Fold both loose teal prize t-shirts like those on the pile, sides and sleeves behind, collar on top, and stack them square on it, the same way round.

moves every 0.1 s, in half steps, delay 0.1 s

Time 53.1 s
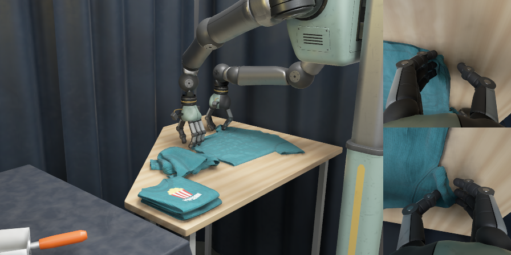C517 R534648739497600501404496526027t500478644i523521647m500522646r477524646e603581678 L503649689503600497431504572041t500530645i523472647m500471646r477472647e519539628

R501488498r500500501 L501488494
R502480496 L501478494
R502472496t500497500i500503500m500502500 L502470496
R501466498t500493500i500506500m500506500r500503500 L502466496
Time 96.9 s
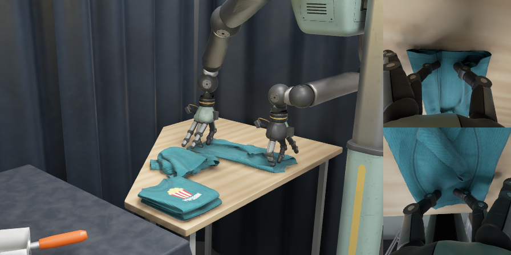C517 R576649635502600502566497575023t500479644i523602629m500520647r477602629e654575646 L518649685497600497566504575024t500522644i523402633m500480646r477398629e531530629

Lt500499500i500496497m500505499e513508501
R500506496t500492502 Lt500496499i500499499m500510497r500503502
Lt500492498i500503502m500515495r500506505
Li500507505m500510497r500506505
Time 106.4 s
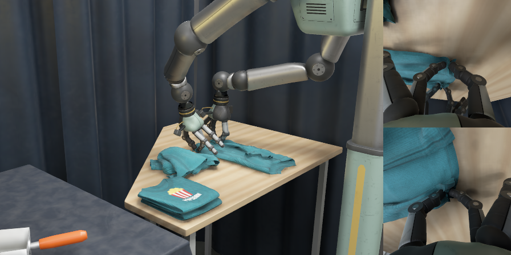C517 R531648694496600507444492583002t500489643i523600631m500509646r477601630e616571659 L509648672527594521423509563003t500512645i523397629m500492647r477397629e504539598

Rt500524487i500494505r500494505 L504506495492502492500t500496499i500501500m500509496r500501501
R504506500i500494505r500494505 Lt500485494i500505504m500525486r500505504
Rt500523487i500493505r500493505 Lt500476487i500506505m500536474r500506505
Ri500493504 Lt500473485i500506505m500540470r500506505
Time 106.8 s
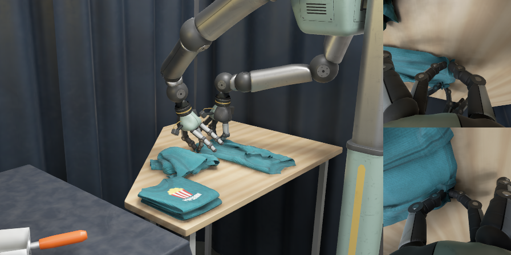C517 R531649694493599510445488583001t500490643i523594636m500509646r477595636e618572660 L509648672532593517424514564000t500511644i523399630m500493647r477399630e506538602

R504504500i500495503 L505506493t500474485i500506505r500506505
R508496497i500494503r500495503 L508496491i500507505r500506505
R512486492i500493504r500495503 L512486488i500507504r500507505
R514474489498500499500r500495503 L513472486i500507504r500507504
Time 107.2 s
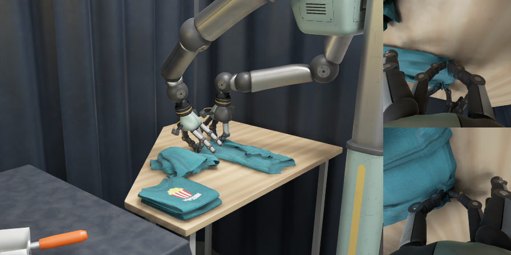C517 R531648694494599510445488583001t500490643i523587641m500509646r477589640e619572659 L510648672532593516424515564000t500510644i523406636m500493647r477406636e505538601

R516464487i500494503r500496502 L515462487i500507504r500507504
R516466489 L512464488i500506504r500507504
R512474492498500499500r500498501 L510472491i500506503r500507504
R506486496i500498501r500497501 L507484494i500506503r500507503
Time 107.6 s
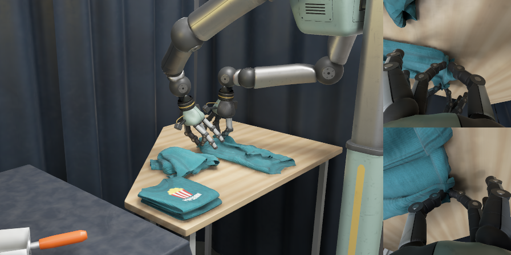C517 R534641691494599509445489583001t500490643i523579645m500509646r477583643e624573658 L512641669532593516424515564000t500510644i523415642m500493647r477415642e499537593

Li500506503
Rr500497501 Lr500504502
Rr500497501
R503498499
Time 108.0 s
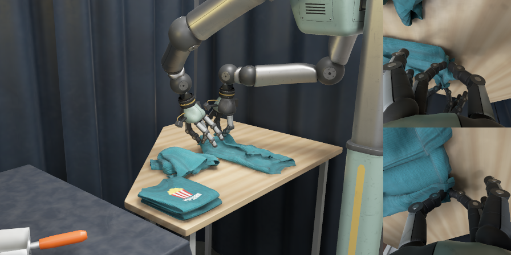C517 R534640691494599508445490583001t500490643i523578645m500509646r477579644e623573658 L513640668532593516424515564000t500510644i523422645m500493647r477422645e498536592

hold
L504500500
hold
hold
hold
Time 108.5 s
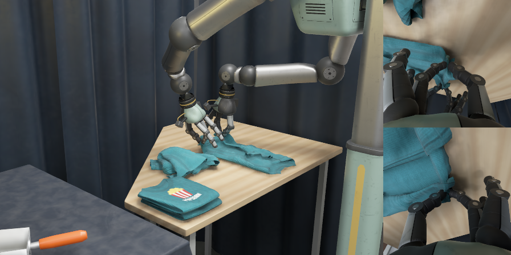C517 R535640691494599508445490583001t500490643i523578645m500509646r477578645e623573658 L513640669532593516424515564000t500510644i523422645m500493647r477422645e499537592

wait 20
R513490490 L513490490
R523482482502500501500 L521482481
R527478477 L528478475
R528480475 L528478475
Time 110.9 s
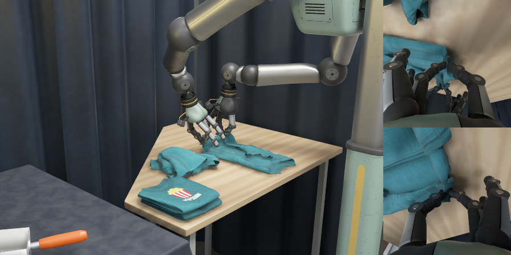C517 R537638689494599509445489583001t500490643i523578645m500509646r477578645e629574657 L516638666532593516424515564000t500510644i523422645m500493647r477422645e496537587

R531480474 L531480474
R534482471500500500500 L534482471
R538484468502500501500 L536484468
R541486466 L539486465
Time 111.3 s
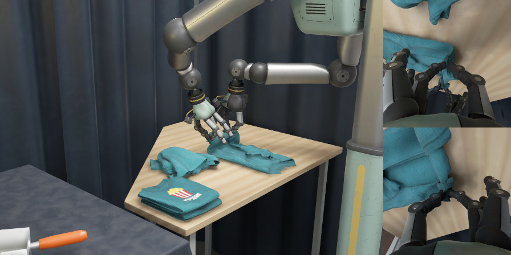C517 R544634682494599510445488583001t500490643i523578645m500509646r477578645e637575656 L523634660532593516424515564000t500510644i523422645m500493647r477422645e494537579

R545490463 L545490461500502500500
R548492460 L547492457
R551494457 L550494454
R551494457 L552496455
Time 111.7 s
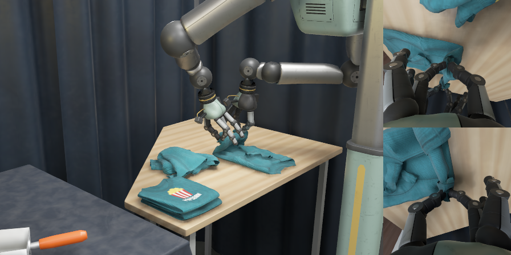C517 R553632675493599510445488582001t500490643i523578645m500509646r477578645e646575656 L531632652532593516425515564000t500510644i523422645m500493647r477422645e493538573

R551496457 L552496455
R552500455 L552500455
R552506455 L551506457
R549510458 L549510458
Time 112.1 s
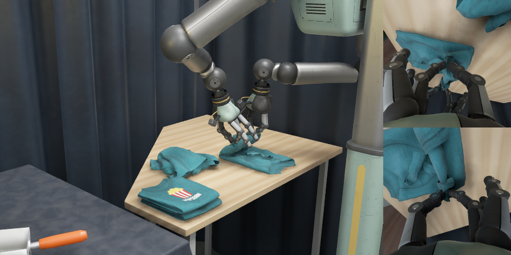C517 R565631664493599511445488582001t500490643i523578645m500509646r477578645e660573660 L543632641532593516425515564000t500510644i523422645m500493647r477422645e495541563

R545514461 L546514459
R541516466 L541514466
R538516468 L538516468
R534518471 L532518470
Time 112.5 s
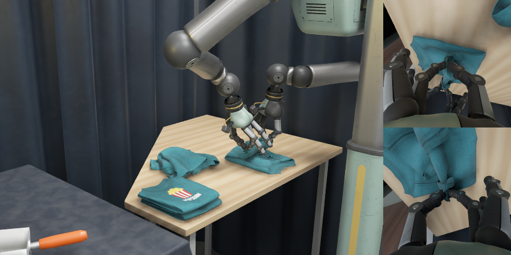C517 R575635656494599511445488582001t500490643i523578645m500509646r477578645e667570663 L553635633532593516425515564000t500510644i523422645m500493647r477422645e497544558

R531520474 L529520473
R526522476 L528522475
R524522480 L525522478
R521520481 L521522481
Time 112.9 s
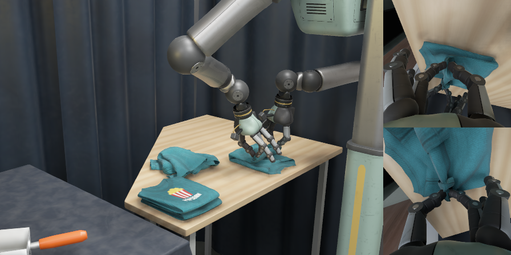C517 R581640650494599510445488582001t500490643i523578645m500509646r477578645e670569666 L559639627532593516425515564000t500510644i523422645m500493647r477422645e500547554

R514512489 L513512490
hold
hold
hold
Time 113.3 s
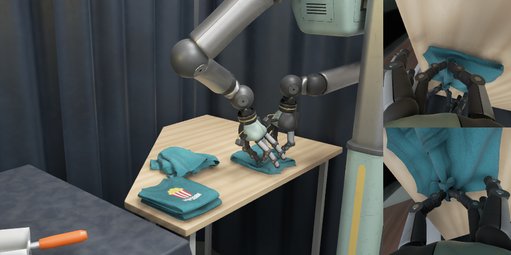C517 R583642648494599510445488582001t500490643i523578645m500509646r477578645e671569666 L561642625532593516425515564000t500510644i523422645m500493647r477422645e500548553

hold
hold
L500498500
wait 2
L501500498
hold
R503500499m500462474
R503502497t500515492i500506497m500472483r500506497 L503502497t500483491i500494497m500529481r500493497
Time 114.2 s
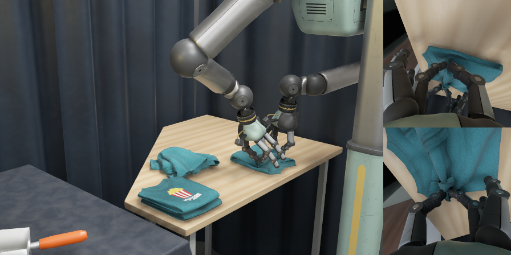C517 R583642648494599510445488582001t500490643i523578645m500509646r477578645e671569666 L561642625532593516425515564000t500510644i523422645m500493647r477422645e500548553

R504504495t500498499i500517490m500495496r500514492 L503504497t500500498i500484491m500504494r500483490
R506504496t500487502i500518489m500512500r500519489 L506504496t500513501i500482489m500486499r500483490
R507502494t500485502m500515501r500515490 L507502494t500515501m500483499r500486491
R511504490t500485502i500512491m500517502r500511492 L511504490t500516501i500489492m500481501r500489491
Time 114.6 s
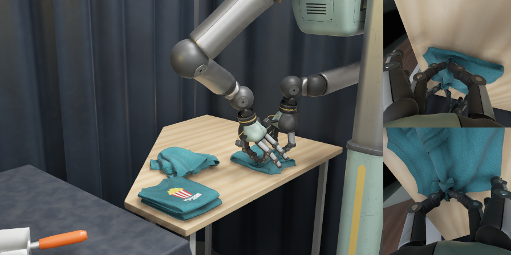C517 R584643648494599510445488582010t500484644i523593637m500512645r477593637e671568667 L561643625532593516425515564008t500515644i523407637m500489645r477407637e501548553

R515504485498498499500t500492501m500508501r500508494 L517504486t500508501i500492494m500491501
R521504483496498498500t500497500 L524504480i500494495m500498501
R524502480495496496500m500499500 L526502476t500500501r500498498
R525500478493496495500t500501500 L526500476t500499500r500495496
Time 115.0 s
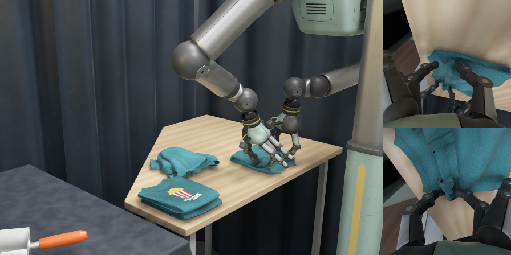C517 R587644644495600508443490582032t500474645i523602630m500524647r477602629e674568665 L565644621532593516425515564032t500526645i523398630m500476647r477403634e502549550

R522500479493496497500 L524500480
R516498483494496498500 L519500482
R510494491497496497500 L510494487
R505478498 L503478493r500498498
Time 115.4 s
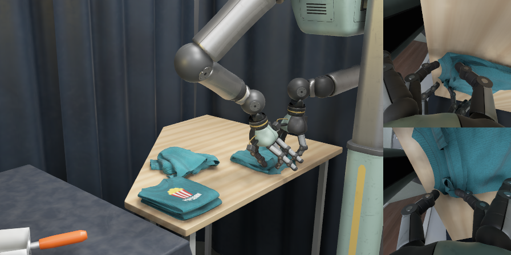C517 R591644640497600504441495580030t500475645i523602629m500523647r477603629e677567660 L570644617532593516425515564030t500525645i523397629m500477647r477399631e503550548

R502464501 L501462498
R498464504 L499460502501500503500
R498470506 L497470503r500498498
R490476513 L487478510503498503500
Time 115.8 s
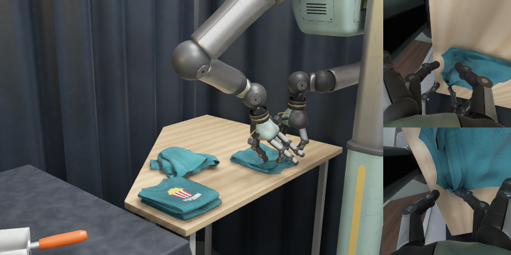C517 R591637641498600503440496580030t500475645i523602629m500523647r477603629e677567663 L569637617531594517424514564030t500525645i523397629m500477647r477399631e501548547

R480484522 L479484519504498506500r500497497
R471488527 L468488528506498507500
R467490531 L462490533506496507500e487488516
R465492535 L458492536504496506500
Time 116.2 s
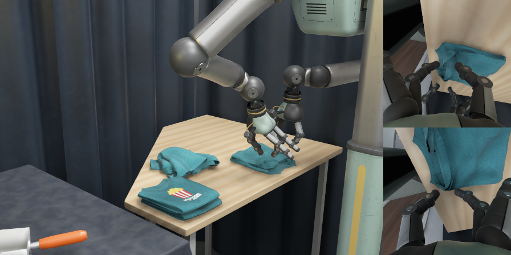C517 R586634646498600503440496580030t500475645i523602629m500523647r477603629e674569658 L563633622527594520423509563030t500525645i523397629m500477647r477399631e499545549

R464494537 L462494538504498506500
R465496535500500500500 L465496535
R470498528 L468498530503498503500
R472500525 L470500528
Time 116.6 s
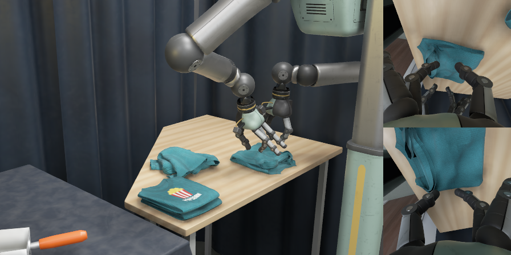C517 R578633654499600503440497580030t500475645i523602629m500523647r477603629e668572653 L555633630523594523422504562030t500525645i523397629m500477647r477399631e497544552

R474502526 L475502528
R476502525 L478502525
R480504522 L479504524
R481504518 L480504522
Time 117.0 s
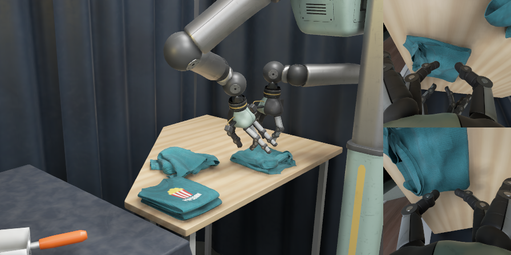C517 R572633659499600503440497580030t500475645i523602629m500523647r477603629e662573651 L549633636523594524421504561030t500525645i523397629m500477647r477399631e496544556

R481504518 L480504522
R482504516 L482504521
R482506516 L485504520
R485504515 L487504516
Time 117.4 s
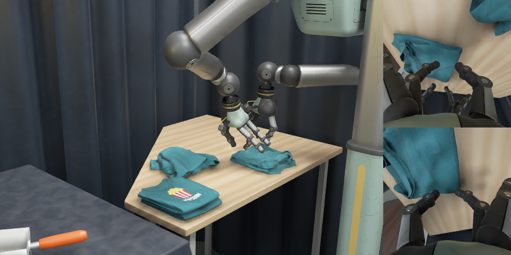C517 R568635663499600503440497580030t500475645i523602629m500523647r477603629e657574650 L544635641523594524421503561030t500525645i523397629m500477647r477399631e496543559

R485504513 L487506514
R492502508 L493502510
L498500504
hold
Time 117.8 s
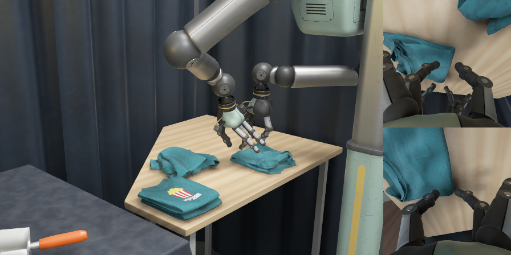C517 R565636666499600503440497580030t500475645i523602629m500523647r477603629e655575650 L542636644523594524421503561030t500525645i523397629m500477647r477399631e496543561

hold
hold
R499506502498498499500 L499504502498502499500
R498512506495496496500 L497510503496506498500
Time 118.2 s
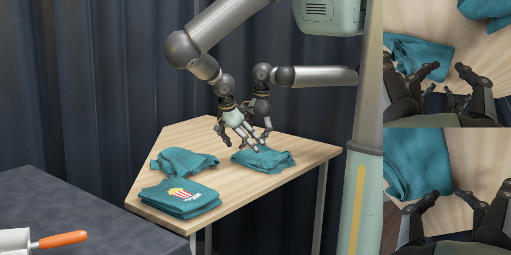C517 R565636666498600503440497580030t500475645i523602629m500523647r477603629e654575649 L542636643523594524421503562030t500525645i523397629m500477647r477399631e496544562

R498516506493494495500 L496516505495508496500
R498520506493494495500 L495520507493508495500
R498524504492494494500 L496524505493510495500
R498528504492494494500 L499528502493510495500
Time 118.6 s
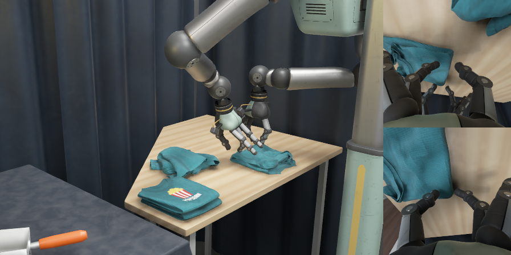C517 R564640667502600498437503577030t500475645i523602629m500523647r477603629e649575644 L540640645527595518425509566030t500525645i523397629m500477647r477399631e497544567

R501528503 L500528500
R502528501500498500500 L502528501
R503526499 L503526499500500500500
R503520499 L503522499
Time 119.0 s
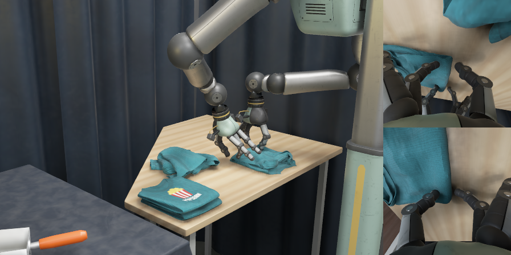C517 R564647668505600495435507575030t500475645i523602629m500523647r477603629e646576643 L540647645529594515428512568030t500525645i523397629m500477647r477399631e499546570

R503512499 L501512498
R503506499
hold
hold
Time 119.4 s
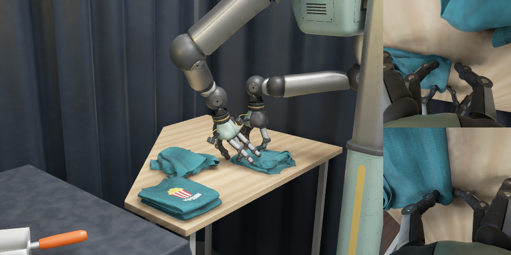C517 R564648667505600495435507575029t500476644i523602629m500523647r477603629e646575643 L540648645529594515428511568030t500524644i523397629m500476647r477399631e499547570

Lt500501501
hold
Rt500498501 Lt500502501m500502500
hold
Lm500502499
Rt500500501m500498500 Lt500500501m500503500r500498498
R503504497t500504501m500495500 L504508495t500496500m500505500
R506506496 L505510493
R507506494t500504500m500495500 L508510492t500495500m500505500
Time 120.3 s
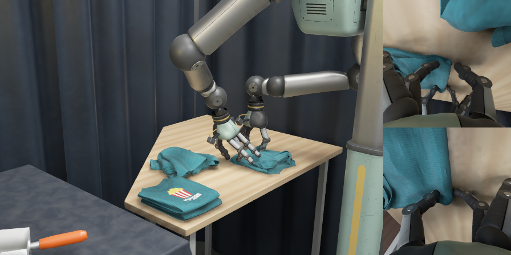C517 R564648667505600494435507575024t500478645i523602629m500519647r477603629e646575643 L540648645529594516428511568027t500522645i523397629m500478647r477400632e499547570

R506506496t500505500m500495500 L508510492m500505500
R506506496m500495500 L508508492t500496500m500505500
R506506496t500504501m500495500 L508508491t500496500m500505500
R506506496t500498501m500495500 L508508492t500496500m500505500
